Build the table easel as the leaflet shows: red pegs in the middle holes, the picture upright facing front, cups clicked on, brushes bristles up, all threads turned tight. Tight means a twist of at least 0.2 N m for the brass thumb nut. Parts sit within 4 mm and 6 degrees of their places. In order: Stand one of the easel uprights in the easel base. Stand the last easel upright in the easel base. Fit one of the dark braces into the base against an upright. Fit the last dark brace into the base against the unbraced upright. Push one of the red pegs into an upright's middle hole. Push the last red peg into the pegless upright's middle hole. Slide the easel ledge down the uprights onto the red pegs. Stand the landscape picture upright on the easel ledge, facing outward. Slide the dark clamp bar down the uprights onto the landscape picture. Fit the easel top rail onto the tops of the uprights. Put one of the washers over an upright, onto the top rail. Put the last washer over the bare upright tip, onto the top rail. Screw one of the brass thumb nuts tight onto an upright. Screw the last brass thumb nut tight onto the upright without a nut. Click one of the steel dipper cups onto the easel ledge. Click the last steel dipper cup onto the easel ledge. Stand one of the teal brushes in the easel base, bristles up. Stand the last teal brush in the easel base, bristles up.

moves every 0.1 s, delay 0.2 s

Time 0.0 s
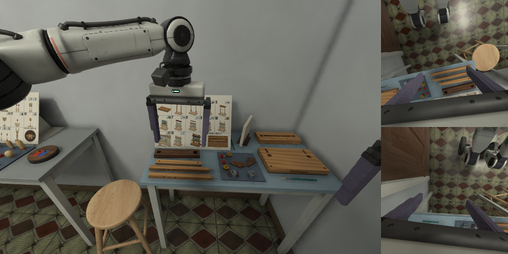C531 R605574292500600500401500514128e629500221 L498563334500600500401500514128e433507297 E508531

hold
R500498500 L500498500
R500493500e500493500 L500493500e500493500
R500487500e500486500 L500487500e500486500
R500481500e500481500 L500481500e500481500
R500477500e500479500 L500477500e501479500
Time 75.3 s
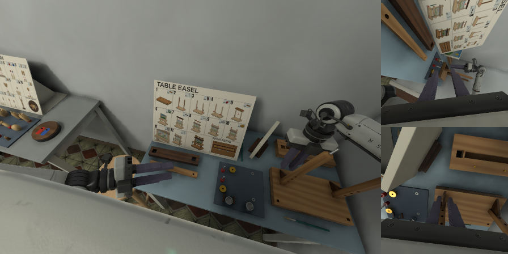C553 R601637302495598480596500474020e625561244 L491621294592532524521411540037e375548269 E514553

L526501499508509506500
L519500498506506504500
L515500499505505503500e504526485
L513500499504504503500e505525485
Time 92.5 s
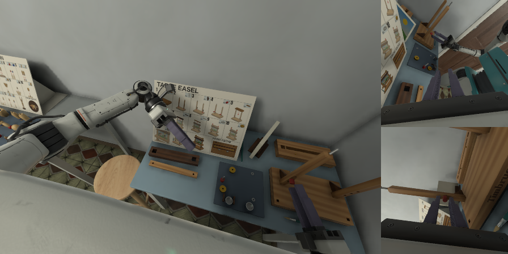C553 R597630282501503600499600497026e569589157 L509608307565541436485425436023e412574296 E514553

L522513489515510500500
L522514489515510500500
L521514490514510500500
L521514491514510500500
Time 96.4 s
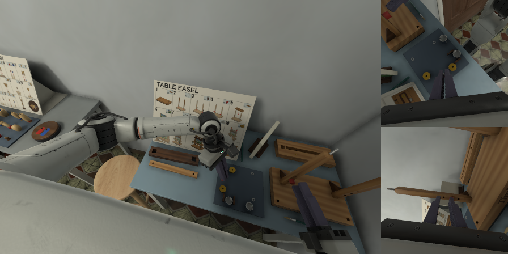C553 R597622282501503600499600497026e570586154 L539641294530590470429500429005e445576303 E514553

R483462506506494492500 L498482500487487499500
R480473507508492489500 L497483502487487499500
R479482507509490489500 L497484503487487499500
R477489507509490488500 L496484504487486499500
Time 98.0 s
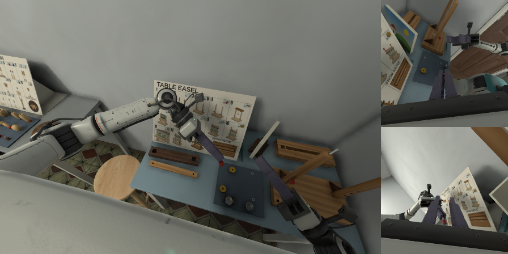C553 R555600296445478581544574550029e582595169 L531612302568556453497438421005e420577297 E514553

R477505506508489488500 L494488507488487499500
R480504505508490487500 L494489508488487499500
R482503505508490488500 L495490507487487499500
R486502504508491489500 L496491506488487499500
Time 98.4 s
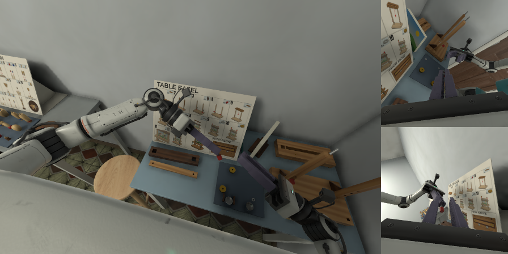C553 R544602299429480568548557567029e587599180 L528606305578547458511424436005e412577293 E514553

R490501503506493491500 L496492506488486499500
R494501501503496495500 L497493505487486499500
L498495505488487499500
L499496504489488499500
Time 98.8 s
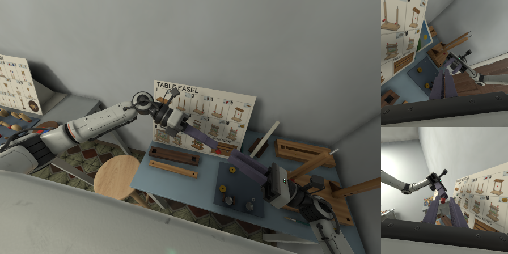C553 R537603301418486555546541579029e592600189 L526602308586539467522413455005e406577288 E514553

R500499500500500500500 L500497502491490500500
L500499501495494500500
R500500500
hold
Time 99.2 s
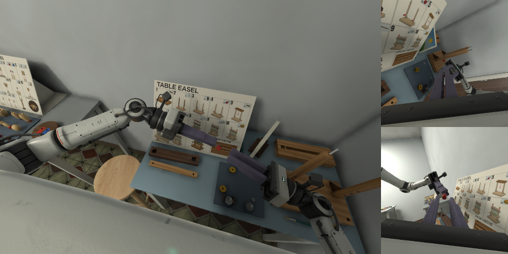C553 R537603301417486554546540580029e592600190 L526600310591533477527408473005e401577284 E514553

hold
R493499504
R487499509
R486498510
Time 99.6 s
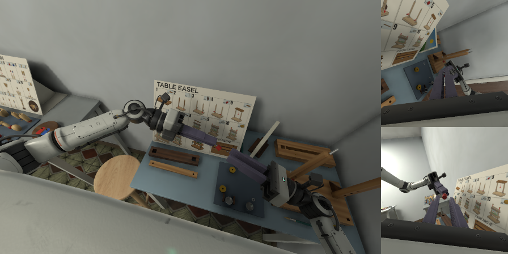C553 R537603301417486554546539580029e592600190 L526600310592533479528407477005e400577284 E514553

R488499508
R489498507
R489498507
hold
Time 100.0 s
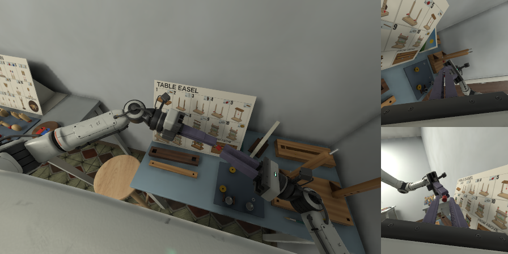C553 R531602305417486554546540580029e590602193 L526600310592533479528407477005e400577284 E514553

R499500501
hold
R500500500500499500471
hold
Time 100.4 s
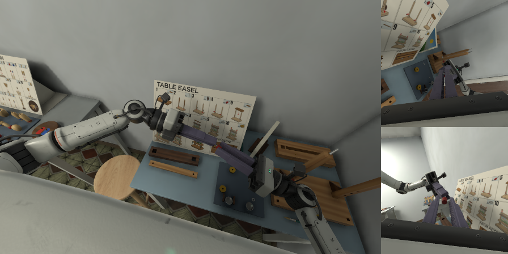C553 R528602307417486554546539580029e589603195 L526600310592533479528407476005e400577284 E514553

hold
hold
hold
hold
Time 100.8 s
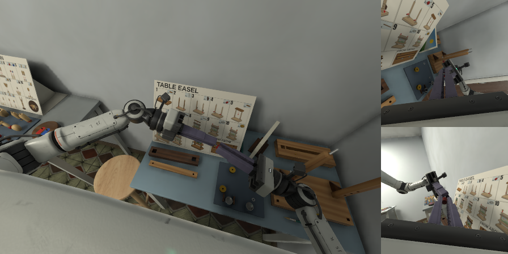C553 R528602307417486554545539580014e590603196 L526600310592533479528407477005e400577284 E514553

hold
hold
L500500500500500500525
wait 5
L494498502
L483494504
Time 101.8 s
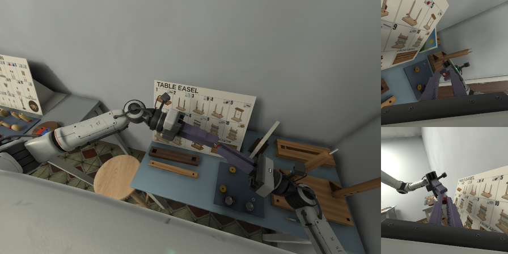C553 R528602307417486554545539580014e590603196 L526600310592533479528407477030e400577284 E514553

R499499502500503499500 L476492505
R498497505502508498500 L474491505
R502496502504513497500 L480493504
R510497495504516497500 L491496502
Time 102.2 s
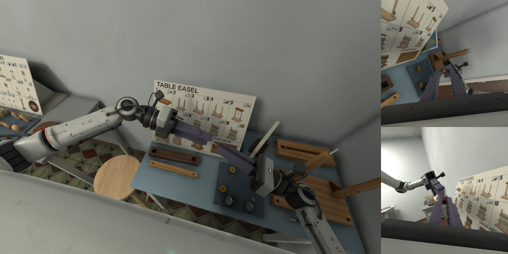C553 R528602307418487555547539579014e589603195 L519598311592533479528407477030e396574282 E514553

R520500485504517497500 L499499500
R529501475504517498500
R536503470503517498500
R540506469502516498500
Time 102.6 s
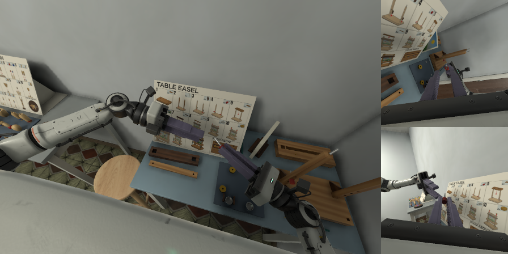C553 R532601304431487572565532568014e582601181 L514596313592533479528407476030e393572280 E514553

R543507470501514498500
R545508472500513499500
R546509474500513499500
R547510476499512498500
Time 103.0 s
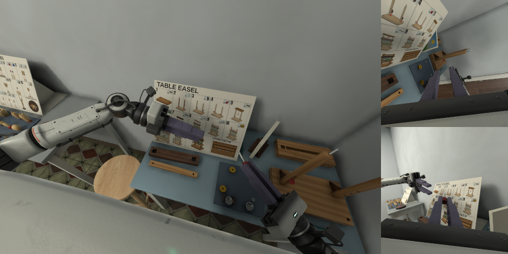C553 R550603291450488586581528551014e570592161 L514596313592533479528407477030e393572280 E514553

R548510478498511498500
R549511479498511498500
R550512481497512498500
R551514483496512497500
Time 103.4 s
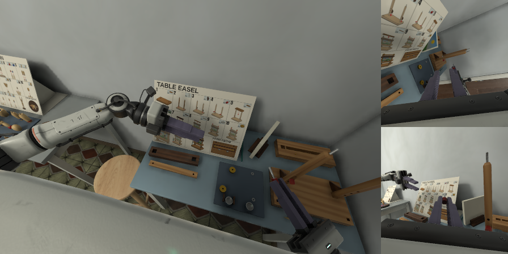C553 R571607279466491594590526535014e564586153 L514596313592533479528407477030e393572280 E514553

R551515484496511497500
R551516484495511497500
R551517486494512496500
R552518487493512495500
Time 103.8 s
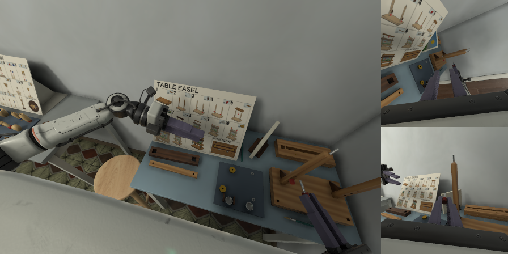C553 R593613271482498598596523518014e562584151 L514596313592533479528407477030e393572280 E514553

R552519488492512494500
R551520489490513494500
R548519490490514493500
R543517491490513492500e508498499
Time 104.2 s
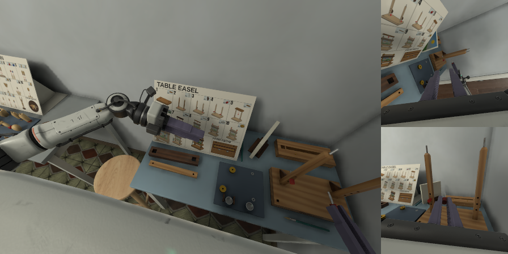C553 R616621265500509600599516498014e565584152 L514596313592533479528407477030e393572280 E514553

R535515496491511493500
R526511504493508495500
R517505508495505497500
R507502505
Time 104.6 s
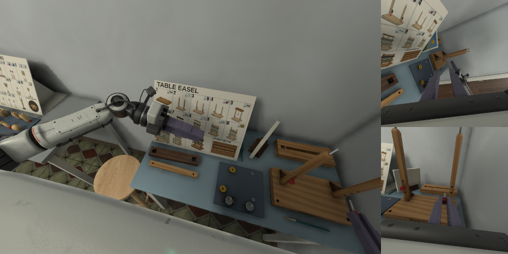C553 R635629261520522595598504478014e569584152 L514596313592533479528407476030e393572280 E514553

R501500501500501499500
hold
hold
R501499504498500501500
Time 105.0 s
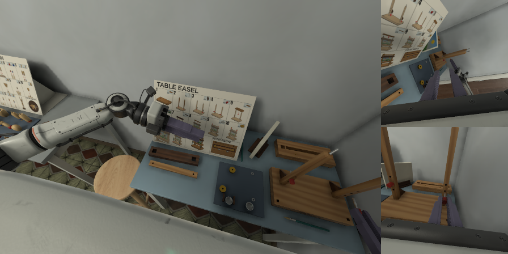C553 R640631263525526593596500474014e572584153 L514596313592533479528407477030e393572280 E514553

R501499508497500501500
R501500509
R502500508499500500500
R502500508
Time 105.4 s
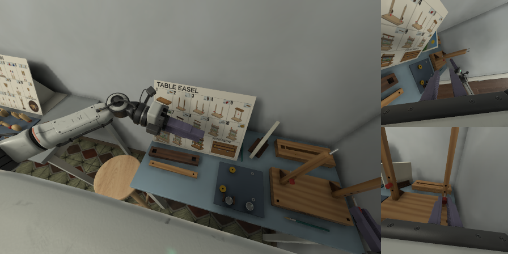C553 R640630265526528593596500473014e575583152 L514596313592533479528407476030e393572280 E514553

R501500508
R501500506
hold
hold
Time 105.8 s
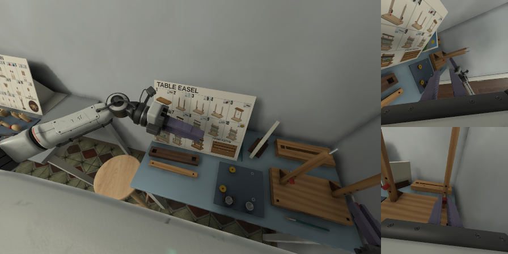C553 R641630268526529592596500473014e578583153 L514596313592533479528407476030e393572281 E514553

hold
R500500501
R499500498
R499499499
hold
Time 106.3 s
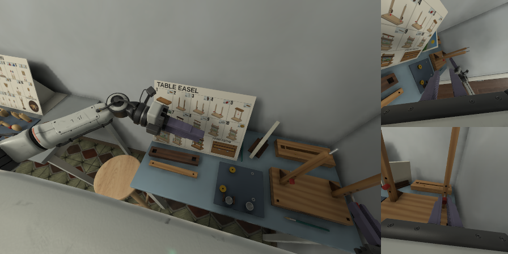C553 R641630268526529592596500473014e578583153 L514596313592533479528407476030e393572281 E514553

R501499503
R502500506
R502500505
hold
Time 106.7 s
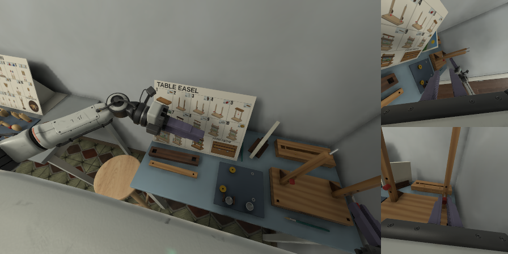C553 R641630268526529592596500473014e578583153 L514596313592533479528407477030e393572280 E514553

hold
hold
hold
R501500504500500500507
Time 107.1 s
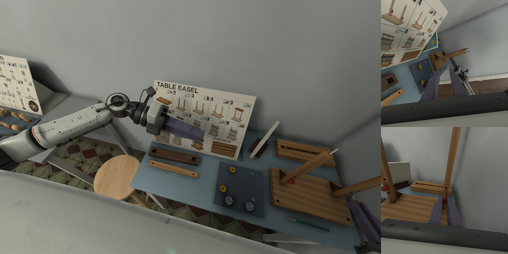C553 R641630269526529592596500473014e579583153 L514596313592533479528407477030e393572280 E514553

R502500509
R503500511
R503500511
R503500511
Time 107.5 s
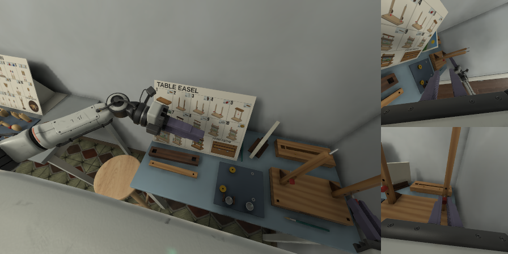C553 R642630271526529592596500473014e580583154 L514596313592533479528407477030e393572280 E514553

R503500510500500500507
R501500506
hold
hold
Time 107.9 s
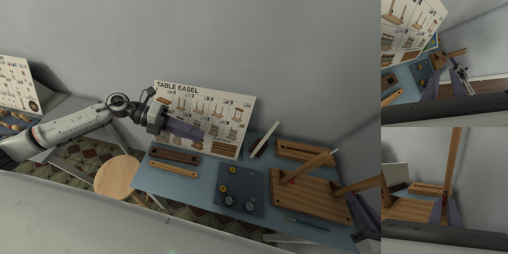C553 R643630276525529592596500474015e584584156 L514596313592533479528407477030e393572280 E514553

R500500502500500500512
hold
hold
hold
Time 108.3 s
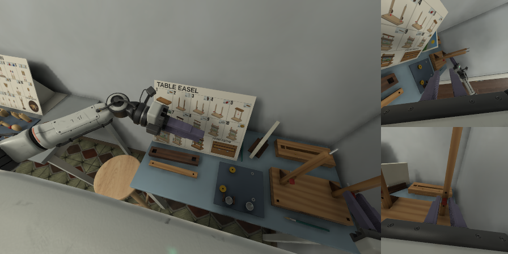C553 R643630276525529592596500474025e585584157 L514596313592533479528407476030e393572280 E514553

hold
hold
hold
hold
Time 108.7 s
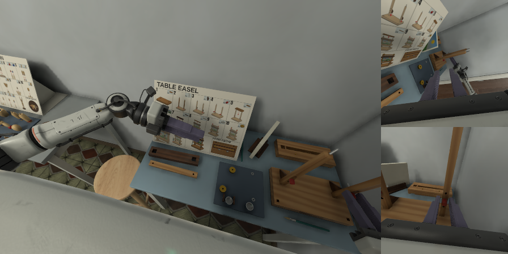C553 R643630276525529592596500474027e585584157 L514596313592533479528407477030e393572280 E514553

hold
hold
hold
hold
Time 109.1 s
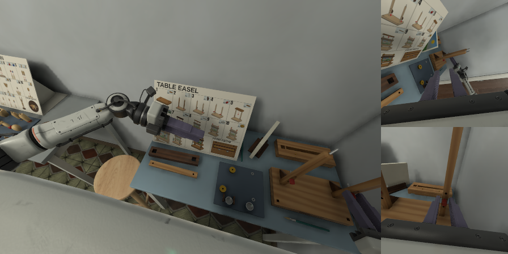C553 R643630276525529592596500473027e585584157 L514596313592533479528407477030e393572280 E514553

R497496489 L489494495
R493493478 L477489489
R485489473 L465493484
R477488474 L459500481
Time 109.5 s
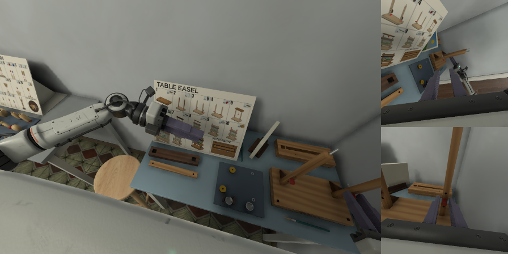C553 R642629274526529592596500473027e583583155 L512595312592533479528407477030e391570279 E514553

R467493477 L457504480
R459499481 L457505479
R456503484 L462505482
R456506486 L470505486
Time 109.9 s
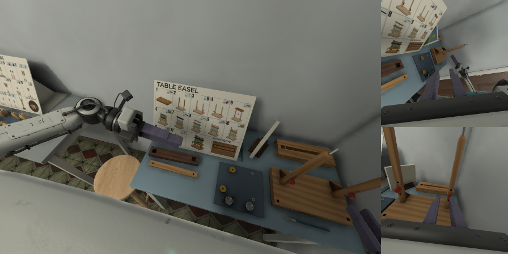C553 R632625263526529592596500473027e571578147 L495594304592533480528407477030e378558268 E514553

R462506489 L483503492
R469505492 L495501497
R482504495
hold
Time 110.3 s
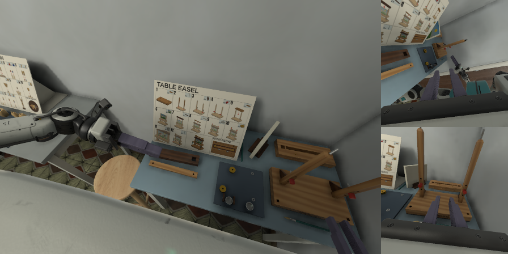C553 R614627257526529592596499473027e549575146 L482596298592533479528407476030e372543263 E514553

hold
hold
hold
hold
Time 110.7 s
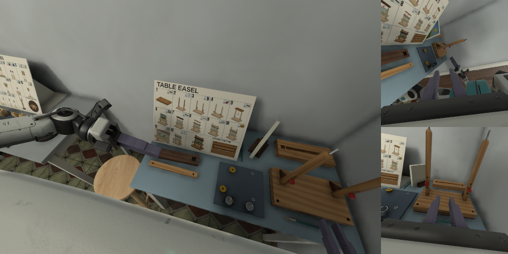C553 R609628255526529592596500473027e544574146 L482596298592533479528407476030e372543263 E514553

B500500495
B500500488
B500500480
B500500472
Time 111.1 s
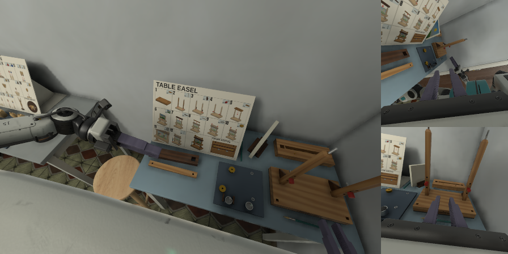C553 R609628255526529592596500473027e545574146 L482596298592533479528407476030e372543262 E514553

B500500463
R500500499 B500500456
B500500450
B500500444
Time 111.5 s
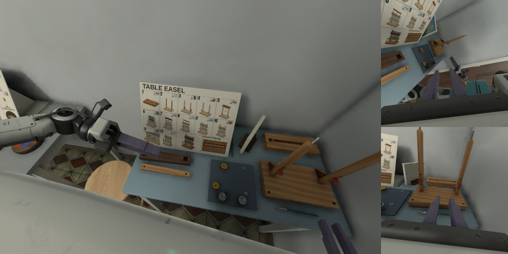C553 R609628255525529592596500474027e546574147 L482596298592533479528407476030e371543261 E514553

B500500437
B500500432
L501500500 B500500429
B500500426
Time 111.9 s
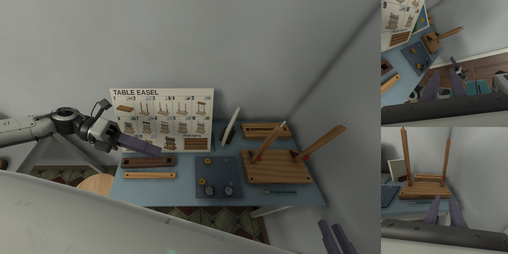C553 R609628255525529592596500474027e545574146 L482596298592533479528407476030e372543263 E514553

R501500500 B500500422
B500500420
B500500420
B500500421
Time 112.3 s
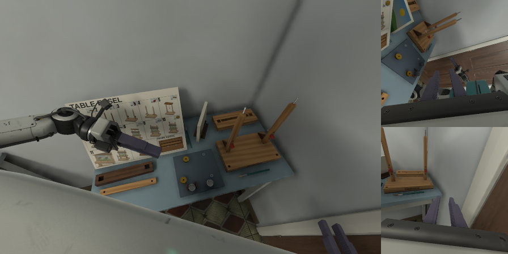C553 R609628255525529592596500474027e547574147 L482596298592533479528407477030e371544259 E514553

L500500500500500500500 B500500421
B500500423
B500500426
B500500429
